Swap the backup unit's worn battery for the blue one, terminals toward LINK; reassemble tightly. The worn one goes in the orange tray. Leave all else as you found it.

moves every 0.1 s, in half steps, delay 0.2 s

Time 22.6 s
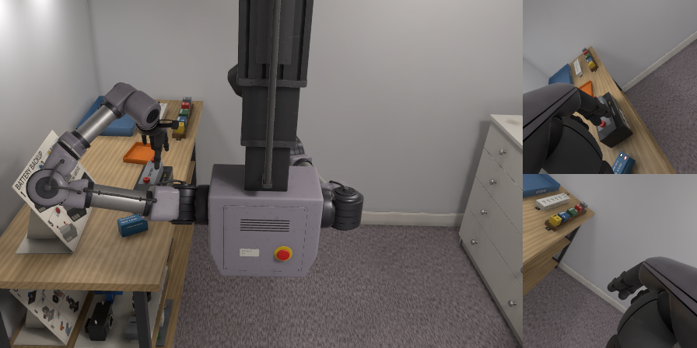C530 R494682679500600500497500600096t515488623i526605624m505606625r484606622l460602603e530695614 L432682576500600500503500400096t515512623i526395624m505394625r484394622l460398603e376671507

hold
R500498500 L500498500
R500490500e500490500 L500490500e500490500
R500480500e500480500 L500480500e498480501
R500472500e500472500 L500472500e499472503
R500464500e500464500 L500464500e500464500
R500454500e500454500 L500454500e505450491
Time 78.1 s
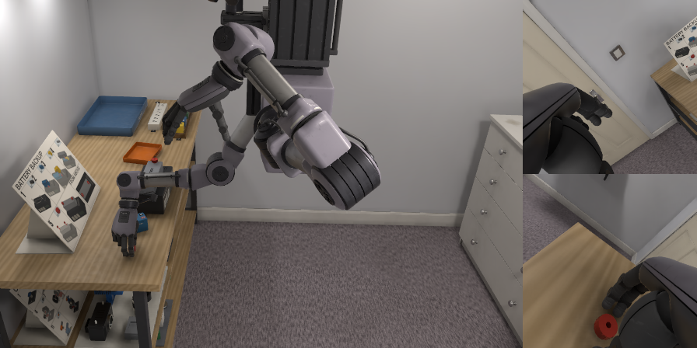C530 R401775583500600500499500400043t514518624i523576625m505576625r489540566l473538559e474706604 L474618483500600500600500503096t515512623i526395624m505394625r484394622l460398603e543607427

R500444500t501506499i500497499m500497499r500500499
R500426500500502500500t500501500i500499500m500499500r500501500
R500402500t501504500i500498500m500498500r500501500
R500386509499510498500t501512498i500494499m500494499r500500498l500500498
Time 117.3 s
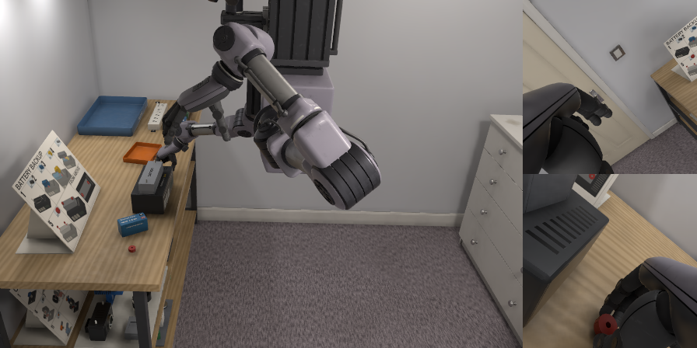C530 R407774713500600500400500499017t515531624i522563625m505561625r488543556l472540551e492694672 L474618483500600500600500503096t515512623i526395624m505394625r484394622l460398603e543607427

Ri500501500m500501500
Rt500499500i500501500m500501500
Rt500498500i500502500m500503500
Rt500494500i501506500m500507500r500499502l500499502
Rt500490500i501509500m500510500r500499505l500499504
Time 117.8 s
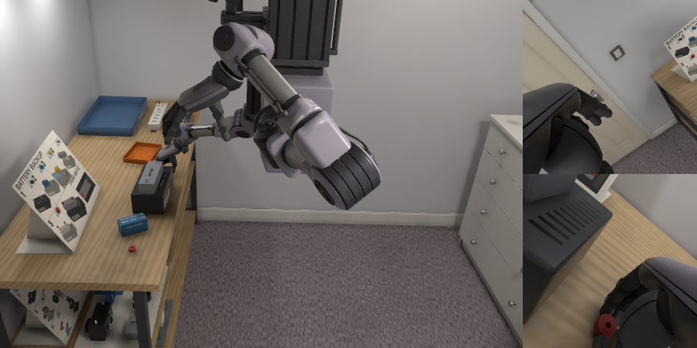C530 R407775713500600500400500499021t515529624i522565625m505563625r488543556l472540551e491694671 L474618483500600500600500503096t515512623i526395624m505394625r484394622l460398603e543607427

Rt500487500i501509500m500510501r500497506l501498505
Rt500489500r500498506l500499505
Rt500496500m500503500r500499505l500499504
Rt500502500l500500503
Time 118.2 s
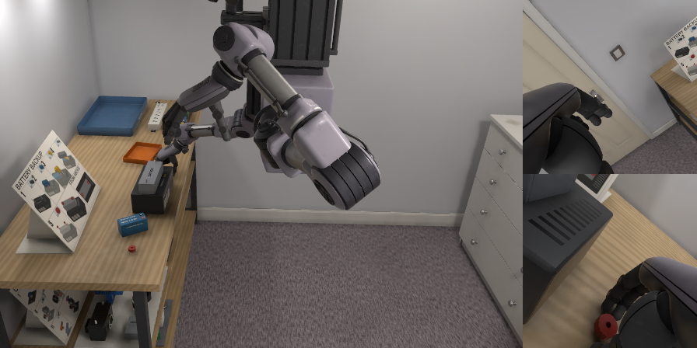C530 R407775713500600500400500499039t515519624i523574625m505573625r488541560l473539555e491694671 L474618483500600500600500503096t515512623i526395624m505394625r484394622l460398603e543607427

Rr500500502
Rl500500501
Rr500500501
hold
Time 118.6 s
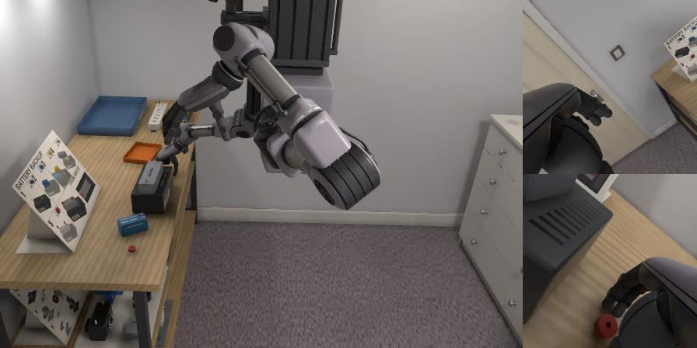C530 R407775713500600500400500499044t515517624i523576625m505576625r489540565l473538559e491694671 L474618483500600500600500503096t515512623i526395624m505394625r484394622l460398603e543607427

hold
R500486500
R500468500t500499500i500501500m500502500
R501450502t500496500i500504500m500505500
R501432502t500492500i501508500m500508500
R501406502t500490500i501510500m500510500
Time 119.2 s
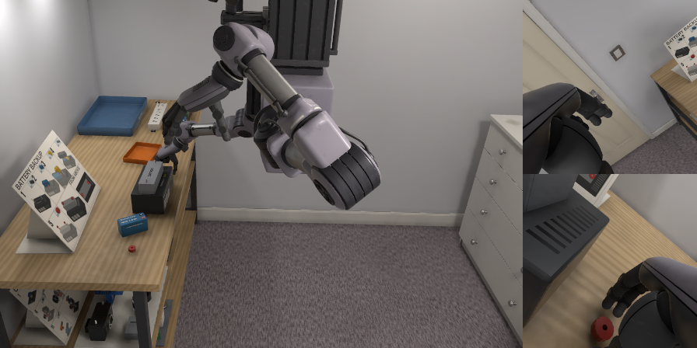C530 R407772713500600501400500499044t515517624i523576625m505576625r489540566l473538559e494694673 L474618483500600500600500503096t515512623i526395624m505394625r484394622l460398603e543607427

R500384500t500490500i501510500m500510500
R499376487
R495376471m500503500
R493402437
